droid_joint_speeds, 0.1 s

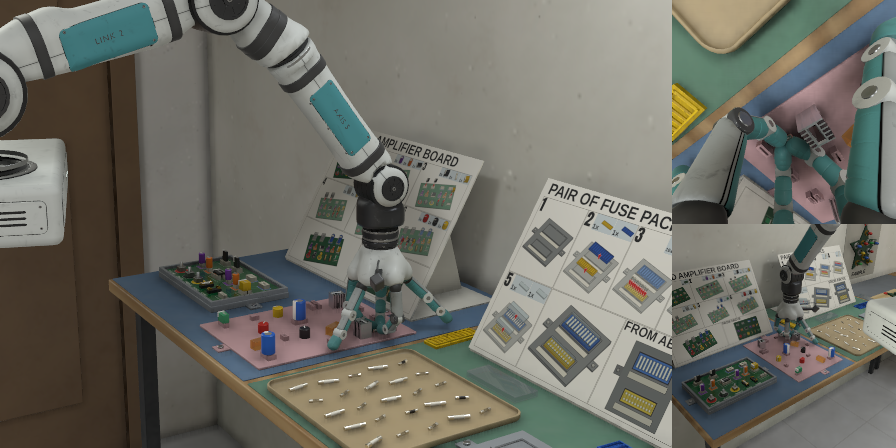R joints -15 66 77 0 37 -93, 652 159 0, 0 0 -100, -32 95 0, 3, tips 0 -9 133, 110 -36 132, 7 8 134, -6 7 134, -112 -36 129. Torso joints 761. Base. Camera 214 -1444 650, 21 94 -27, 98 -22 0

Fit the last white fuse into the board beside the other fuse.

[0.00, -0.03, 0.02, 0.00, 0.01, 0.00, 1.00, 0.000, 0.000, 0.000, -0.015, 0.005, 0.010, 0.000, 0.000, 0.000, 0.000, 0.000, 0.000, 0.020, 0.010, 0.020, 0.000, 0.000, 0.000, 0.00]
